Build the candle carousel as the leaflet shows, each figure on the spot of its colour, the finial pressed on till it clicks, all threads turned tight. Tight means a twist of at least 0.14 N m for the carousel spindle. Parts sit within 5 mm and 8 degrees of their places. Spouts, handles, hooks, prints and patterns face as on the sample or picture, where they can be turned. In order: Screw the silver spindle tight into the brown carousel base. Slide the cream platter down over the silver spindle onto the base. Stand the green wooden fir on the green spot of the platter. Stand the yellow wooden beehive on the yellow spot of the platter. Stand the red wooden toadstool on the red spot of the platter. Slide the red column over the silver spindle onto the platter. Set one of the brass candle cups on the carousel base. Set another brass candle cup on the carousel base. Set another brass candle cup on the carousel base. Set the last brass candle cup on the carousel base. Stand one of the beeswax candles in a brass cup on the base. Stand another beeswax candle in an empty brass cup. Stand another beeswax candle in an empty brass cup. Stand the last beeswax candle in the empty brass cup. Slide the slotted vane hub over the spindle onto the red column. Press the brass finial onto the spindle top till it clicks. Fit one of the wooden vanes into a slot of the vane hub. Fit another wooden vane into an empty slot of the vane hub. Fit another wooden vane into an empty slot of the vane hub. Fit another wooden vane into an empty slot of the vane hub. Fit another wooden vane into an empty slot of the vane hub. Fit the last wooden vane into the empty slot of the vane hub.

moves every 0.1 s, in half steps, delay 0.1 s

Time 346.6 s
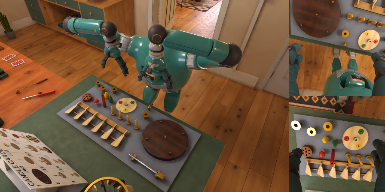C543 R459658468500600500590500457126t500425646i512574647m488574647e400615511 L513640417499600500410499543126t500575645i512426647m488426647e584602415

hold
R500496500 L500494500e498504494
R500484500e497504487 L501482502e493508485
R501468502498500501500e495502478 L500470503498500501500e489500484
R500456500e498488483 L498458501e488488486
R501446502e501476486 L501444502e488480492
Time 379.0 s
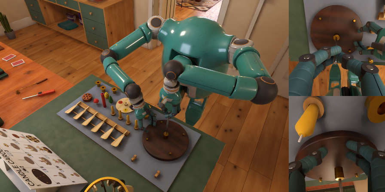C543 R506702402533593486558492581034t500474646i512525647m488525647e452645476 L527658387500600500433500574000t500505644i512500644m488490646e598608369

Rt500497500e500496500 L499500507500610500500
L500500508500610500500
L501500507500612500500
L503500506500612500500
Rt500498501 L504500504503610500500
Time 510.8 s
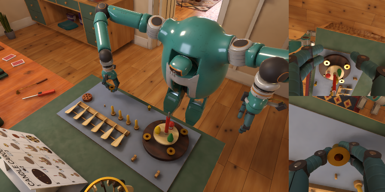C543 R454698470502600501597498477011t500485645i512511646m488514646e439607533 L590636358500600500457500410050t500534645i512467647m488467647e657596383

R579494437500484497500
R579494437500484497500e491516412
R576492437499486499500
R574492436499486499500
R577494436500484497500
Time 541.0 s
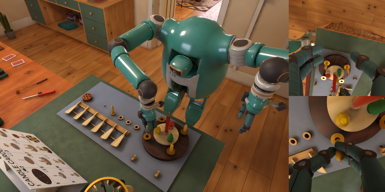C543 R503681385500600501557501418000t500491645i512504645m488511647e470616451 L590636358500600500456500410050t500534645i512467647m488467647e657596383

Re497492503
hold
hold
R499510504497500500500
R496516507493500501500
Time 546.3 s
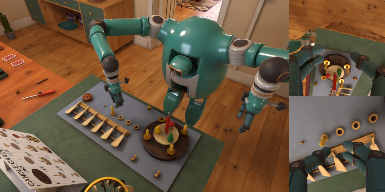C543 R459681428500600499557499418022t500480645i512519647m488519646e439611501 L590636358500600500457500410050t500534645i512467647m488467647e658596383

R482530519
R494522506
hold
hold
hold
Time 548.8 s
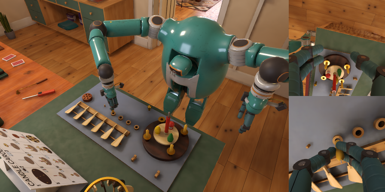C543 R455692432500600501557501418001t500491645i512506646m488512646e438616502 L590636358500600500457500410050t500534645i512467647m488467647e658596383

R572472481e509486462
R593484474501498499500e514492446
R599486471e518498436
R600488472e522502432
R600486472e526500430
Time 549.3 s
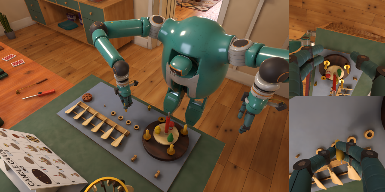C543 R480685425500600501557501418001t500491644i512506646m488512646e442613488 L590637358500600500457500410050t500534645i512467647m488467647e657596383

R600486472e535498427
R600488472
R602486471
R600488472
R596488474
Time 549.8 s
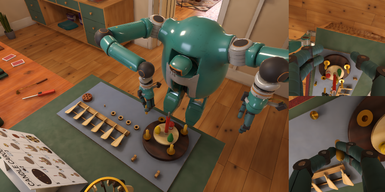C543 R508681417500600501557501418000t500491644i512506646m488512646e454613467 L590637358500600500457500410050t500534645i512467647m488467647e657596383

R589490475
R562502482
R535512490
R513510496
R504504499
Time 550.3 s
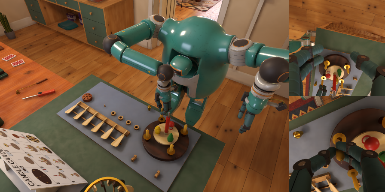C543 R523681412500600501557500418000t500491644i512506646m488512646e463614457 L590636358500600500456500410050t500534645i512467647m488467647e657596383

R500500500
hold
R499502501497500500500
R499508501494500500500
R499514499492500500500
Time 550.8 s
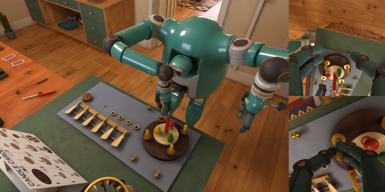C543 R522682412500600498557498418000t500491644i512506646m488512646e463615457 L590636358500600500457500410050t500534645i512467647m488467647e658596383

R500516500492500500500
R500516500492500500500
Re497498503
hold
R500500500
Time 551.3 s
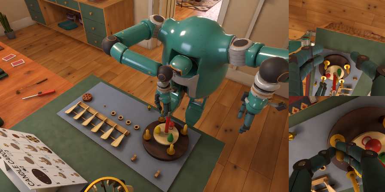C543 R522685412500600493557494418000t500491644i512506646m488512646e462616458 L590636358500600500457500410050t500534645i512467647m488467647e658596383

hold
hold
hold
R500506500
R500512500
R500518500
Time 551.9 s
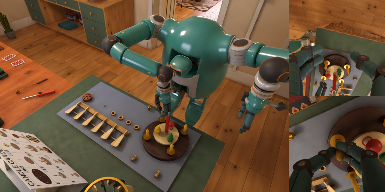C543 R523686412501600493557494418000t500492644i512505645m488512646e462616458 L590636358500600500457500410050t500534645i512467647m488467647e658596383

R500524500t500507497i500495498m500493498
R499528501t500508497i500494498m500492497
R499526501t500509496i500493497m500491496
R499518501m500490496
Rt500509496
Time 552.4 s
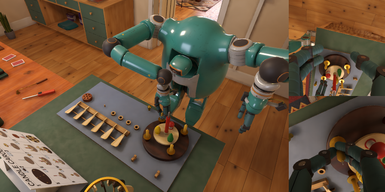C543 R522690412501600493557494418000t500493644i512504645m488512646e462619458 L590637358500600500457500410050t500534645i512467647m488467647e657596383

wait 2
R500504500
R500502500m500491497
R500500500t500504498i500499499m500494498
Rt500495501i500508501m500501500
Rt500488502i500514502m500506501
Rt500488502i500514502m500507501
Ri500514502m500505500
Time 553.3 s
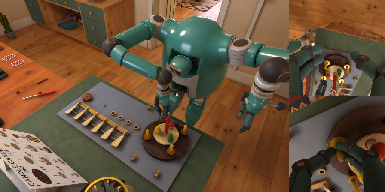C543 R522690412500600493557494418011t500486645i512510645m488517647e462619458 L590636358500600500457500410050t500534645i512467647m488467647e658596383

Ri500512502m500502500
Rt500499500i500511501m500500499
Ri500509501
Rm500498499
Ri500497500m500498500
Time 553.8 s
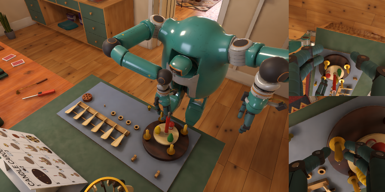C543 R522690412500600493557494418025t500480646i512523647m488520646e462619458 L590636358500600500457500410050t500534645i512467647m488467647e658596383

Ri500495500
Ri500495500
R500496500i500497500
R500478500
R497456503t500496500i500504500m500505500
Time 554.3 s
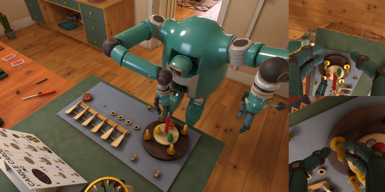C543 R522689412500600493557494418022t500480646i512519647m488519646e462618458 L590636358500600500457500410050t500534645i512467647m488467647e658596383

R486440509t500487500i500512500m500513500
R469438514500498500500t500480500i500520500m500521500
R441458526t500480500i500520500m500521500
R416484538503496500500t500486500i500514500m500514500e446482570
R404504543503496500500
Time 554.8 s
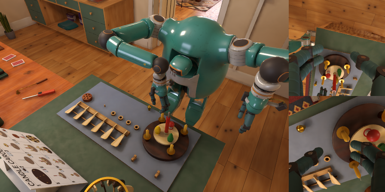C543 R515676416500600492558494419057t500462646i512536647m488537647e456611465 L590636358500600500457500410050t500534645i512467647m488467647e658596383

R406514542503496500500
R409520542503496500500
R406520542501496501500
R406520542501496501500
R406520542501496501500e475496582
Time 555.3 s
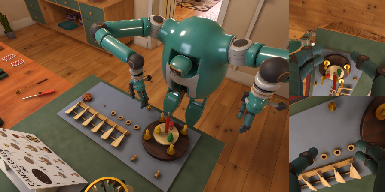C543 R486680429501600495561496421071t500455646i512543647m488543647e441611493 L590636358500600500457500410050t500534645i512467647m488467647e658596383

R407520541501496501500e482492578
R406520542503496500500
R406518542503496500500
R406520542501496501500
R406518539501496501500
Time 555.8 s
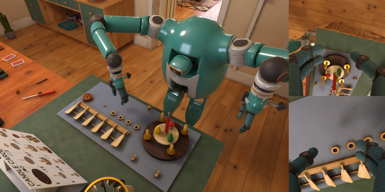C543 R463685440501600497564497424071t500455646i512543647m488543647e437611510 L590636358500600500457500410050t500534645i512467647m488467647e658596383

R407518541501496501500
R407520541501496501500
R406520542501496501500e503494537
R404520541501496501500
R406518539501496501500
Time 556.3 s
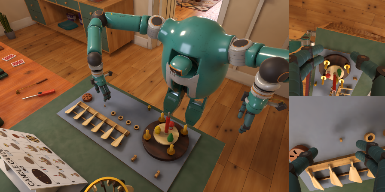C543 R434691453500600499567499426071t500455646i512543647m488543647e438610526 L590636358500600500457500410050t500534645i512467647m488467647e658596383

R410518541501496501500
R416518538501496501500
R437514528
R458508517500498500500
R477504509
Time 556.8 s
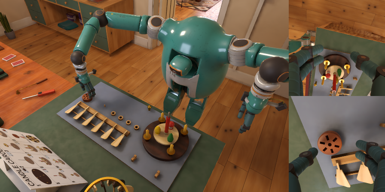C543 R413695463500600500570499428071t500455646i512543647m488543647e438612529 L590636358500600500457500410050t500534645i512467647m488467647e658596383

hold
hold
hold
R503514503501500501500
R504530507504500501500
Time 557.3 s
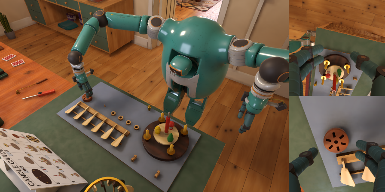C543 R411695464500600500570499429071t500455646i512543647m488543647e438612529 L590636358500600500457500410050t500534645i512467647m488467647e658596383

R503540506
R500542503t500504500i500496500m500496500
R499534501i500495500m500495500e499508493
R500522500t500505500m500495500
R501510499t500505500i500495500m500495500
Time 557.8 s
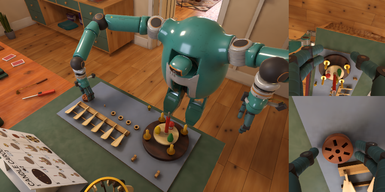C543 R412705465500600502570501429066t500458646i512541647m488541647e437616527 L590636358500600500457500410050t500534645i512467647m488467647e657596383

Rt500505500i500495500m500495500
Rt500505500i500495500m500495500
Rt500505500i500495500m500495500
Rt500505500i500495500m500495500
Rt500501500i500494500m500495500
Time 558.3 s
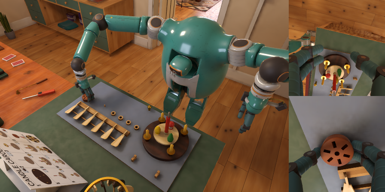C543 R412706465500600502570501429051t500465646i512533647m488533647e437616527 L590636358500600500457500410050t500534645i512467647m488467647e657596383

Rt500503499i500498499m500498499
Rt500508498i500496499m500496499
Rt500513497i500493498m500493498
Rm500493499
R500500500t500512498i500491498m500492499
R500494500
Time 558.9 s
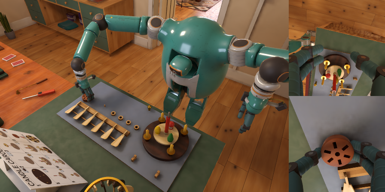C543 R412706465500600502570501429048t500467645i512532647m488532646e437616527 L590636358500600500457500410050t500534645i512467647m488467647e657596383

R503482497
R517466489m500491499
R537456477
R559452463
R574454453
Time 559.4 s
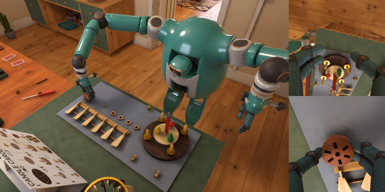C543 R417698461500600501570501429047t500467645i512532646m488532647e438613527 L590636358500600500457500410050t500534645i512467647m488467647e657596383

R580460450500502500500
R581460448e500484466
R583458447
R581458448
R580462450501502499500
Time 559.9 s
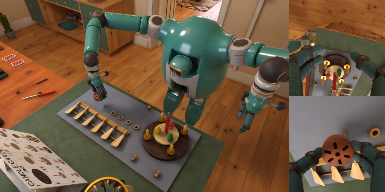C543 R437687448499600501569501428047t500467645i512532646m488532647e437610519 L590636358500600500457500410050t500534645i512467647m488467647e658596383

R580458447
R581458448
R583458447
R581458448e513484429
R581458448500502497500e518482428
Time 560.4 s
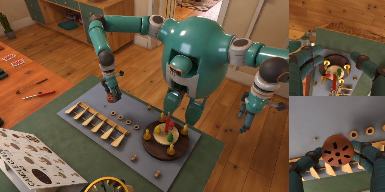C543 R462675432499600501569501427047t500467645i512532646m488532647e439607499 L590636358500600500457500410050t500534645i512467647m488467647e657596383

R580458447e522484429
R580458447
R580460447
R581460448
R580458447500502500500
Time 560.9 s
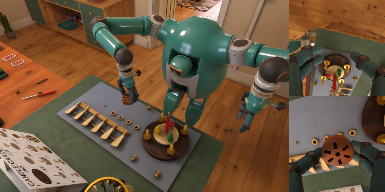C543 R482665418500600501568500427047t500467645i512532646m488532647e446604483 L590636358500600500457500410050t500534645i512467647m488467647e657596383

R580458447
R583458447e557472430
R581460448
R580460447497502500500
R580462447
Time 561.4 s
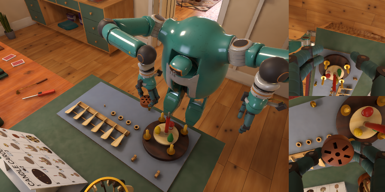C543 R504653403500600501567501426047t500467645i512532646m488532647e460598463 L590636358500600500457500410050t500534645i512467647m488467647e657596383

R580470447
R576484451
R558498461e558496464
R539508474e539500477
R517508489e518500490
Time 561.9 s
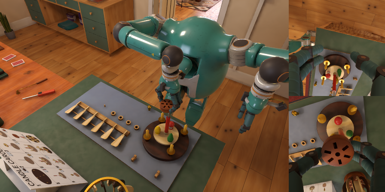C543 R525647390500600500566500425047t500467645i512532646m488532647e479595449 L590636358500600500457500410050t500534645i512467647m488467647e657596383

R503504497
hold
hold
R500506503496500501500
R500514503493500504500
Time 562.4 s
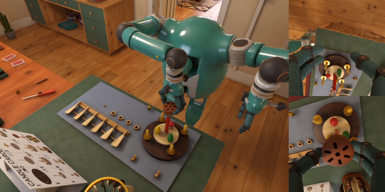C543 R527648388500600499566499425047t500467645i512532646m488532647e481595448 L590636358500600500457500410050t500534645i512467647m488467647e658596383

R500516503493500504500
R499514501
R500514500
R500516500
R500516500
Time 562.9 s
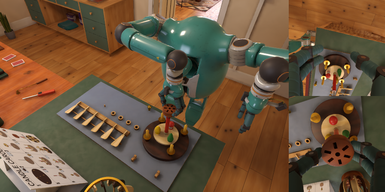C543 R527653389498600495566498425047t500467645i512532646m488532647e480597448 L590636358500600500457500410050t500534645i512467647m488467647e658596383

R500514500
R500508500
hold
hold
R500508500
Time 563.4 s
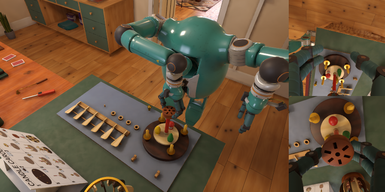C543 R527655389498600495567498425047t500467645i512532646m488532647e480598448 L590636358500600500457500410050t500534645i512467647m488467647e658596383

R500516500
R500518500
R500518500
R500518500
R500516500
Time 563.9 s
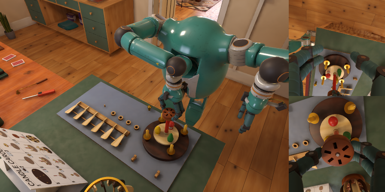C543 R527659389498600495566498425047t500467645i512532646m488532647e479600447 L590636358500600500457500410050t500534645i512467647m488467647e658596383

R500510500
hold
hold
Rt500508498i500494499m500493498
Rt500503500i500498500m500498500
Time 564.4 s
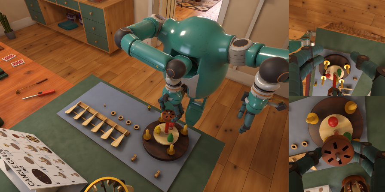C543 R527661389498600495567498425047t500467645i512532646m488532647e479601447 L590636358500600500457500410050t500534645i512467647m488467647e658596383

Rt500499500i500501500m500501500
R500498500t500498500i500502500m500502500
Rt500497500i500503500m500503500
Rt500496500i500504500m500504500
Rt500490500i500510500m500510500
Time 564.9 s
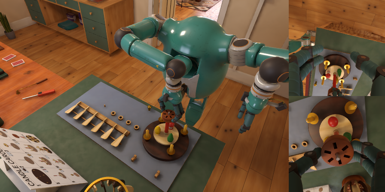C543 R527661389498600495567498425054t500464646i512535647m488535647e479601447 L590636358500600500457500410050t500534645i512467647m488467647e658596383

hold
Rt500494500
hold
hold
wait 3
R500478500
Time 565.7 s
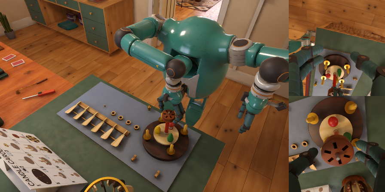C543 R527661389498600495567498425071t500455646i512543647m488543647e479601447 L590636358500600500457500410050t500534645i512467647m488467647e658596383

R500454503t500504500i500496500m500496500
R493442518t500512500i500488500m500488500
R486446537500502500500t500512500i500488500m500488500e476462524
R475466562503504500500t500512500i500488500m500488500
R467494585504506499500t500508500m500492500
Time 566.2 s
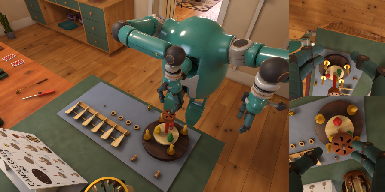C543 R524649396498600496565498424047t500467646i512532647m488532647e474593453 L590637358500600500457500410050t500534645i512467647m488467647e657596383

R466522589504506499500t500504499i500497499m500497499
R468546584503506500500t500503500i500497500m500497500
R474564572503506500500t500502500m500498500
R475576565503506497500t500506498i500496499m500495499e454532539
R475580560503504497500t500501500i500499500m500499500
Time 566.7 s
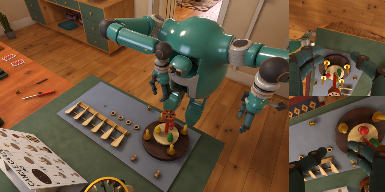C543 R516662418499600498561499421035t500474645i512526646m488526646e458599465 L590636358500600500457500410050t500534645i512467647m488467647e658596383

R475578560503504500500t500504499i500497499m500497499
R478578560503504500500t500500501i500498501m500498501
R479578558501504499500t500502500i500498500m500498500
R478576557501504499500t500499501
R479570553501504499500
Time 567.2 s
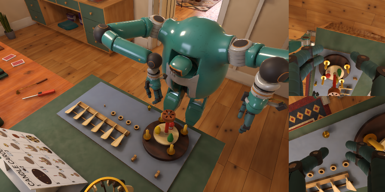C543 R510684435500600499558500419030t500476645i512524646m488523646e448611475 L590636358500600500457500410050t500534645i512467647m488467647e658596383

R486552540
R490536527501502499500
R496518513
hold
hold
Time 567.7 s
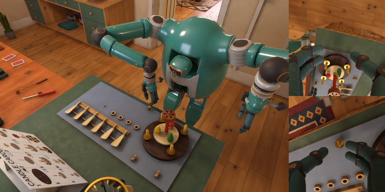C543 R508692441501600500557499418031t500475646i512524646m488523646e446616480 L590636358500600500457500410050t500534645i512467647m488467647e658596383

R499514493501500501500
R497528489e507512487
R500538492e507518490
R500542494t500505500i500497501m500497501
R500534500i500496501m500496501
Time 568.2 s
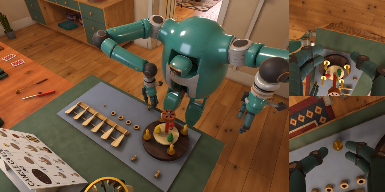C543 R507700439500600500557500418030t500476646i512523646m488523646e447620478 L590636358500600500457500410050t500534645i512467647m488467647e658596383

R499524501t500506500i500496500m500496500
R500512500t500506500i500494500m500494500
Rt500505500i500494500m500494500
Rt500505500i500495500m500495500
Rt500501500i500494500m500494500
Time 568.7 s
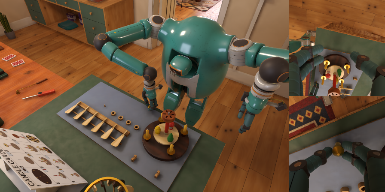C543 R507703440500600500557500418015t500484646i512517647m488516647e447622478 L590636358500600500457500410050t500534645i512467647m488467647e658596383

Rt500505498i500496498m500496498
Rt500515493i500489495m500489495
Rt500525487i500483492m500483492
Rt500527485i500480491m500481491
R500498500t500525487
R500490500
